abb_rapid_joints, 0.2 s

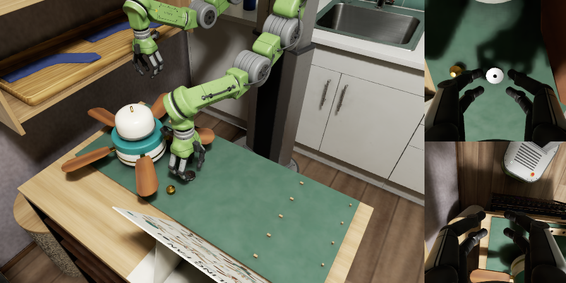R joints -6 -23 82 59 108 161 -2, 462 -155 138, 0 0 -100, -45 89 0, 31, tips 18 -24 146, 18 23 146, -18 23 146, -18 -23 146. L joints 11 15 40 48 133 130 141, 580 297 48, 0 0 -100, -95 -32 0, 42, tips 19 29 147, 18 -29 147, -18 -29 146, -18 29 146. Torso joints 749. Base. Camera 888 878 786, -41 -59 -69, -81 59 -3
T_ROB_R: MoveAbsJ [-6.3,-23.4,81.7,58.9,108.4,161.1,-2.1], vmax, fine, tool0;
T_ROB_R: g_MoveTo 31.1;
T_ROB_R: Set_thumb [18.2,-23.8,146.3];
T_ROB_R: Set_index [18.4,23.3,146.1];
T_ROB_R: Set_middle [-18.4,23.1,146.1];
T_ROB_R: Set_ring [-18.4,-23.0,146.1];
T_ROB_L: MoveAbsJ [11.2,15.1,40.3,47.8,133.1,129.6,140.5], vmax, fine, tool0;
T_ROB_L: g_MoveTo 41.8;
T_ROB_L: Set_thumb [18.7,28.9,146.7];
T_ROB_L: Set_index [18.4,-28.9,146.6];
T_ROB_L: Set_middle [-18.4,-28.9,146.4];
T_ROB_L: Set_ring [-18.4,28.8,146.1];
Set_torso [748.8];
Set_base [0.0,0.0,0.0];

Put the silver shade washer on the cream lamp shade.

T_ROB_R: g_MoveTo 31.2;
T_ROB_R: Set_thumb [18.2,-23.9,146.2];
T_ROB_R: Set_index [18.4,23.4,146.1];
T_ROB_R: Set_middle [-18.4,22.8,146.2];
T_ROB_R: Set_ring [-18.4,-23.1,146.0];
T_ROB_L: MoveAbsJ [11.1,15.7,37.4,48.2,135.2,126.3,142.7], vmax, fine, tool0;
T_ROB_L: g_MoveTo 41.6;
T_ROB_L: Set_thumb [18.7,29.1,146.8];
T_ROB_L: Set_index [18.4,-28.6,146.6];
T_ROB_L: Set_middle [-18.4,-29.6,146.6];
T_ROB_L: Set_ring [-18.4,29.1,146.2];
Set_base [-0.1,0.0,0.0];
